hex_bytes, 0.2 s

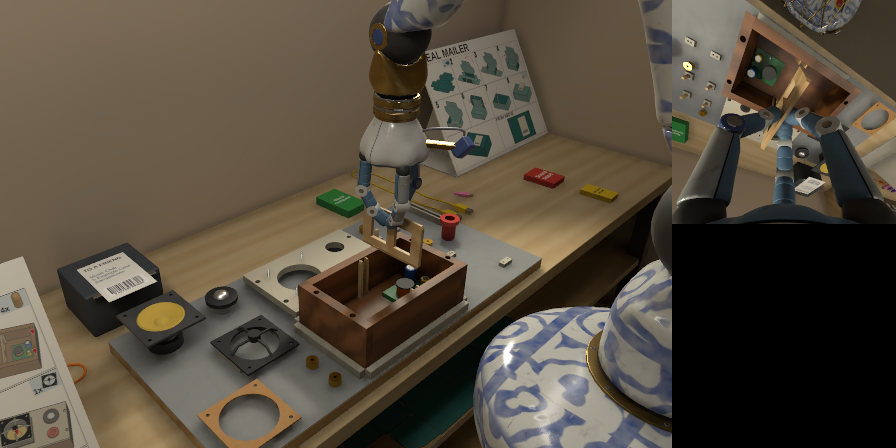R 76 395 724, 0 100 1, -72 0 -69, 3, tips 0 -12 147, 6 5 146, -6 5 146. Base. Camera 584, 0 49 87, 100 0 0

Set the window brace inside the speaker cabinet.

8228518A4800800800FFF800800800800800800800800800800800800
